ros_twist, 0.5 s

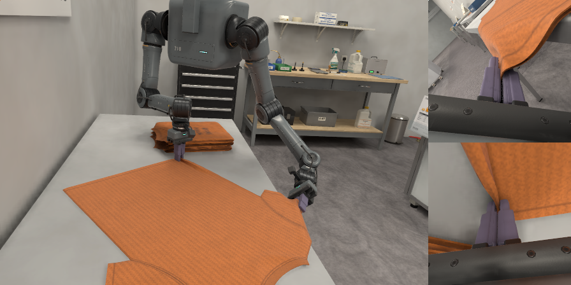R 254 86 817, 0 -1 -100, 97 -23 1, 5. L 240 601 775, 97 24 -10, 9 -67 -74, 7. Base. Camera 1227 828 1344, -81 -48 -35, -54 84 8

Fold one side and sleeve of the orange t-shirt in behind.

right_twist: {linear: {x: 0.001, y: 0.000, z: 0.008}, angular: {x: 0.00, y: 0.00, z: 0.00}}
right_gripper: {position: 0.007}
left_twist: {linear: {x: -0.006, y: 0.011, z: 0.074}, angular: {x: 0.62, y: 0.33, z: 0.13}}
left_gripper: {position: 0.004}
cmd_vel: {linear: {x: 0.000, y: 0.000}, angular: {z: 0.000}}
